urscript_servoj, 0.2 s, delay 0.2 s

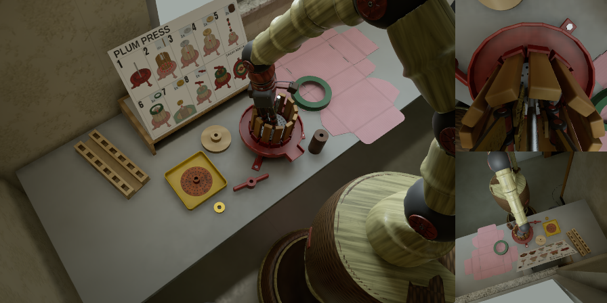R joints 38 19 34 97 -13 42 -27, 373 -322 900, -26 1 -97, -1 -100 -1, 20. Torso joints 266. Base. Camera 399 301 1831, 8 -46 -88, -98 -21 2
servoj([0.6660, 0.3395, 0.5946, 1.6861, -0.2297, 0.7415, -0.4735])
rq_move(217)
set_torso([0.266])
set_base([0.000, 0.000, 0.0000])

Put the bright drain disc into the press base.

servoj([0.6675, 0.3654, 0.6086, 1.6744, -0.2350, 0.7117, -0.4671])
rq_move(234)
set_base([0.000, 0.000, 0.0004])
